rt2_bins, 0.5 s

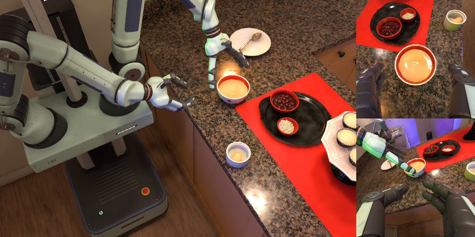R 242 379 1074, -4 84 -55, 92 -19 -35, 34, tips 0 -29 176, 15 27 178, -15 28 178. L 208 595 1030, 51 13 -85, 26 -97 0, 152, tips 0 92 177, 15 -90 178, -15 -90 178. Camera 978 26 2047, -54 23 -81, 45 89 -4

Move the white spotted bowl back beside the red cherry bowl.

0 128 128 128 128 128 128 198 128 128 128 128 128 128 128 128 128 140 131 99 128 128 128 13 128 120 130 128 135 130 128 135 129
